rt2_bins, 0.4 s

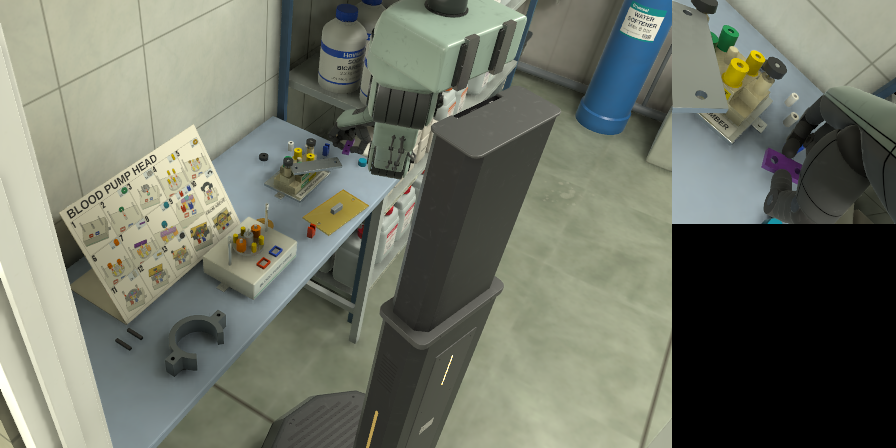R 560 -386 63, 2 0 -100, 90 43 2, 7, tips 23 37 128, 24 73 131, 8 53 76, -14 52 67. Base. Camera -557 807 1257, 50 -54 -68, -66 -74 10

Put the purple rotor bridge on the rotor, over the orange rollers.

0 128 168 173 128 129 121 255 128 128 128 128 128 128 128 128 128 128 128 128 128 128 128
